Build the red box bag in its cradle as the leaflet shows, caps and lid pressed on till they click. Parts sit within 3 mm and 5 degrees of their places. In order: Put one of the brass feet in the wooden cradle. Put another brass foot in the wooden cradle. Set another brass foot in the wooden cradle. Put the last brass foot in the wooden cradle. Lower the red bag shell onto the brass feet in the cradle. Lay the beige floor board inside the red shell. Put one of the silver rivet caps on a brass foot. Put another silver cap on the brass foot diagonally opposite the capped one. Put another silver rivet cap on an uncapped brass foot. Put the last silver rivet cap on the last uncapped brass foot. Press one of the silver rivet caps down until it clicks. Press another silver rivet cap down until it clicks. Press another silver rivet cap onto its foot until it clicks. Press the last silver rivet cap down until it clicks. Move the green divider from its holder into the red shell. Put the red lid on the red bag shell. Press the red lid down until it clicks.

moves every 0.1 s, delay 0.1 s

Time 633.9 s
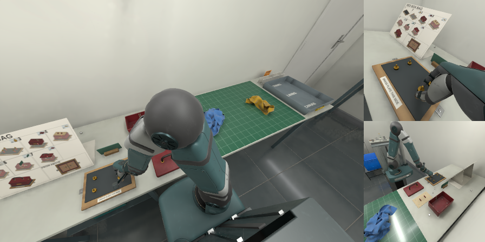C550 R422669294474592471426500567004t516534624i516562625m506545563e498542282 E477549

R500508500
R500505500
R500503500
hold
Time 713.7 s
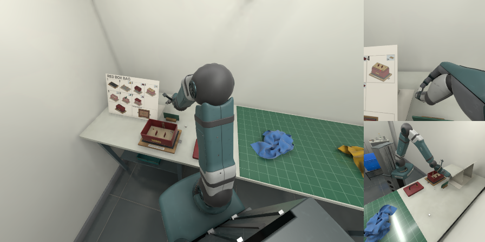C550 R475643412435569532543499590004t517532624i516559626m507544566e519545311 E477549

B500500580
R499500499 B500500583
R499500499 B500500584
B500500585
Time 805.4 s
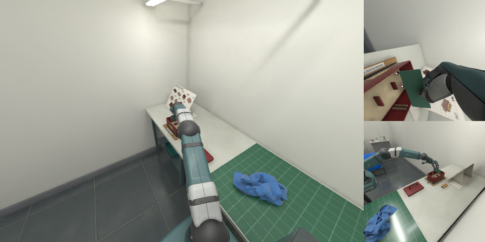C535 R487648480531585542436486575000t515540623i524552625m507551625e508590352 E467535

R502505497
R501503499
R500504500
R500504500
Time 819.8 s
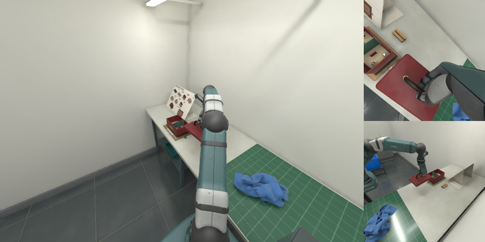C535 R532631427449580467567560543008t515532624i524554626m506555625e529571340 E467535

B553500500
Ri498489496 B560500499
B564500499
B566500499
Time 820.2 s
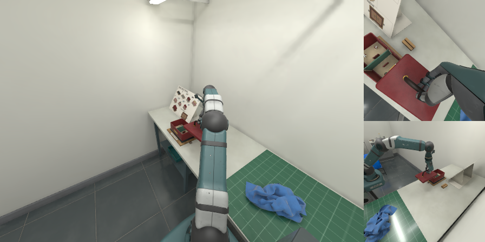C535 R532631427449580467567560543008t515532624i524554626m506555625e529571340 E467535

B564500500
B559500500
B551500500
B541500500
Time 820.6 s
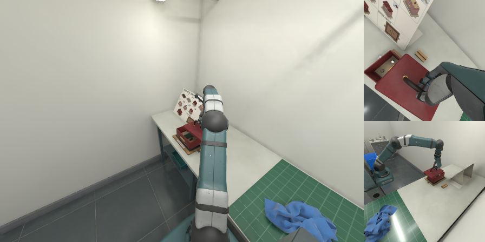C535 R532631426450580467567560543008t515532624i525554626m506555625e530571339 E467535

B529500500
B516500500
hold
Ri497489495m500493497
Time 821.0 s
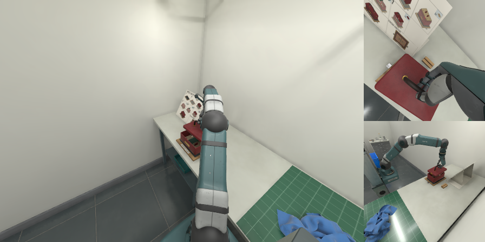C535 R533632426450580467567560543008t515532624i525554626m506555625e530571339 E467535

hold
hold
hold
hold
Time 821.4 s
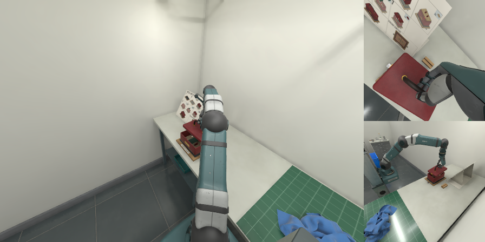C535 R532631427449580467567560543008t515532624i525554625m507556625e530571340 E467535

R502505498500502500500
R504512497500503500500t504517495
R505515496500504500500
R505515496500504500500
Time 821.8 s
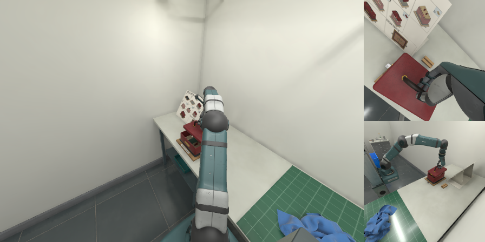C535 R533634426449580468568560542008t515532624i525554625m507556625e530570339 E467535

R504514497500504500500
R504511497500503500500
R503507498500502500500
R502504499
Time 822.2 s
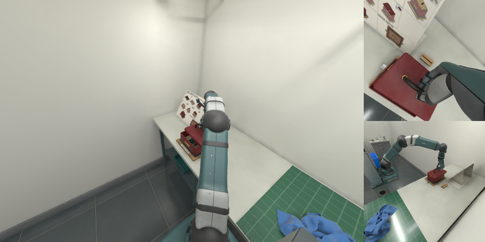C535 R535640425447580471570560538008t515532624i525554625m507556625e531569338 E467535

R501503499
R501501499500501500500
hold
R500499500
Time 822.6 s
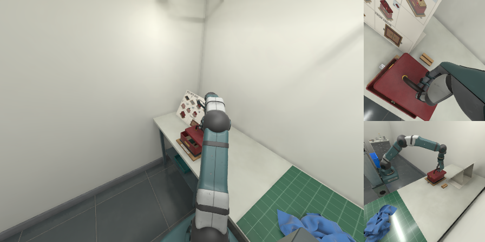C535 R535641424447580472571560537008t515532624i525554625m507556625e531569338 E467535

hold
hold
hold
R494501501500499500500
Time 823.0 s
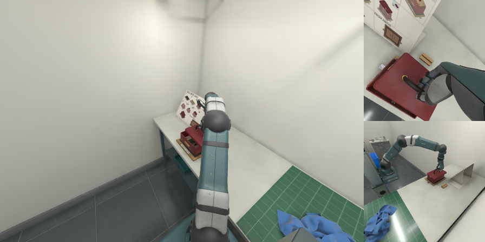C535 R535641424447580472571560537008t515532624i525554625m507556625e531569338 E467535

R488502502499499500500
R485502503499499500500
R485502503499499500500
R485503502499499500500t505517494i496488495
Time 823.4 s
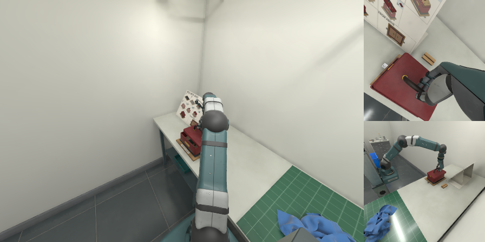C535 R532642425447579471570561537008t515532624i525554625m507556625e529570339 E467535

R486503502499499500500
R490503502499499500500
R495503501
R499504500
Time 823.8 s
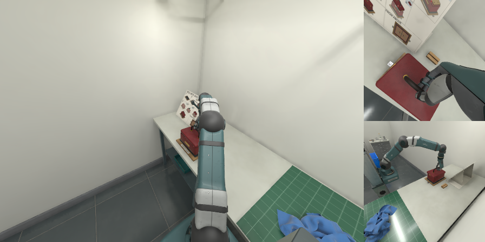C535 R526643426447579469570561537008t516532624i523554626m507555625e527571341 E467535

R500504500
R500503500
R500503500
R500503500
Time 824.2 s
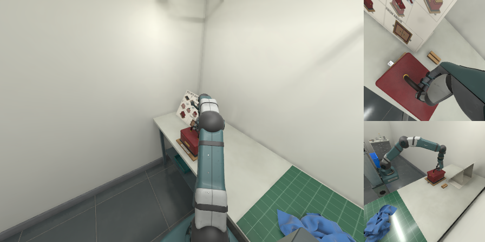C535 R525645426447579468570561537008t516532624i523554626m507555625e527572341 E467535

R500503500
R500504500
R500505499
Rt503518495i498490496m499496498
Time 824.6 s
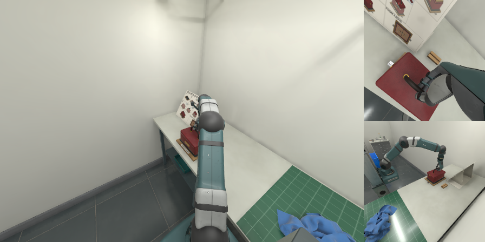C535 R525646426447579469570561537008t516531624i523553625m507554625e527572341 E467535

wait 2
R500502499
R500500499
R499498500499499500500
R499498500500498500500t503519494
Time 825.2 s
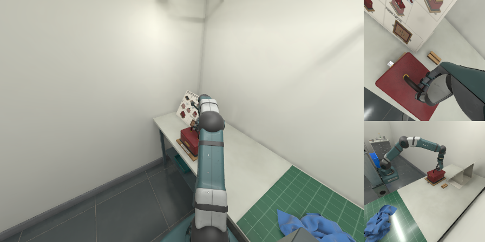C535 R526646426447579469570561537008t516531624i523553625m506554625e527572341 E467535

R499498500500498500500
R499498500500497500500
R499498501500496500500
R499499501501497500500
